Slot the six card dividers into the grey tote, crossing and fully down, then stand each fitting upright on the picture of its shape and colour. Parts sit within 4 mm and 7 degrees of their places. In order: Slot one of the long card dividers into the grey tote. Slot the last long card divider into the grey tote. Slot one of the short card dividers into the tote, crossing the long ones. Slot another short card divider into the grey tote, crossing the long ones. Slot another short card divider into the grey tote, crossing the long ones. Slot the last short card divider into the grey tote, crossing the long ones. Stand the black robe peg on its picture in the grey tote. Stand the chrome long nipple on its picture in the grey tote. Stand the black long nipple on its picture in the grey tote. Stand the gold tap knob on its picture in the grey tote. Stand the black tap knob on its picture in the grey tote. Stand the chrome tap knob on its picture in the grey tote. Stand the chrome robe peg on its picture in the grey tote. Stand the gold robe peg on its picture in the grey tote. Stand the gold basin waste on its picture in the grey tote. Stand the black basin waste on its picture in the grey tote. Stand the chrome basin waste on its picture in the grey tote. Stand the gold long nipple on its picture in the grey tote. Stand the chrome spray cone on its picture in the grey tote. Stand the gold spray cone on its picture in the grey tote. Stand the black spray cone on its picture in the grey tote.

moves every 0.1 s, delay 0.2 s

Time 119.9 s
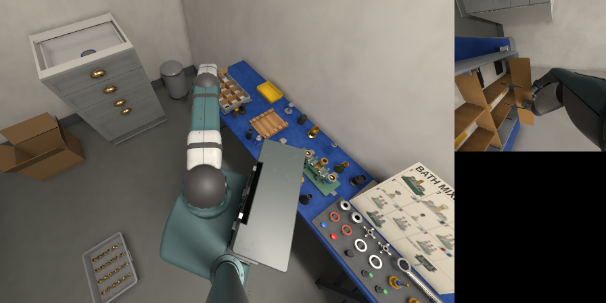C561 R484688500549570553431493573000t516541623i522555625m504555625e482605378 E429562

R500505500
R500505500
R500506500
R500507500
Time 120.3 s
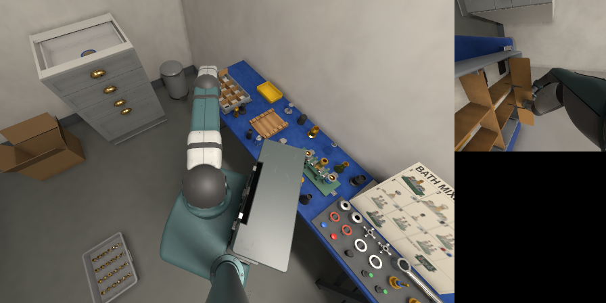C561 R484690500549569553431493572000t516541623i522555625m504555625e482607378 E429562

R500508500
R500507500
R500504500
hold
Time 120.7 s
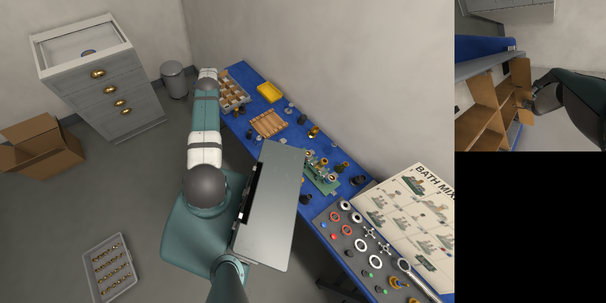C561 R484693500549569553431493572000t516541623i522555625m504555625e482610378 E429562

hold
hold
R500507500
R500515500
